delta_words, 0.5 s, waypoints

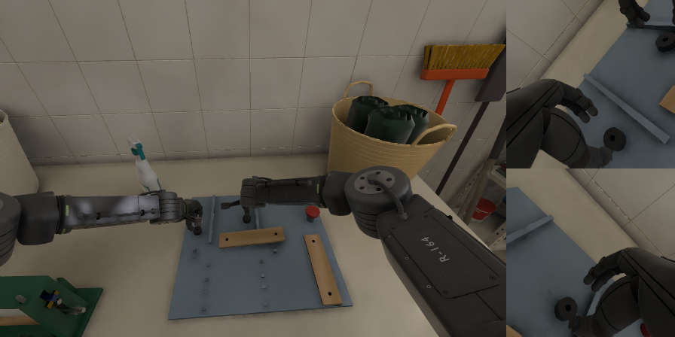R -22 591 501, 0 100 0, -12 0 99, 40, tips 13 13 104, 20 66 105, 5 66 105, -8 34 56, -18 33 50. L -187 591 450, 0 100 0, -15 0 -99, 40, tips 12 -13 104, 20 -66 105, 5 -66 105, -9 -33 55, -18 -33 50. Base. Camera 661, 0 63 77, 100 0 0

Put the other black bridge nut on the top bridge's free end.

R right 1 down 44 near 1 cw 1 close 1t500501500i500500500m500500500r500500500l500500500 L left 2 down 46 away 2 cw 1t500500500i500501500m500501500r500500500l500500500 B500500500
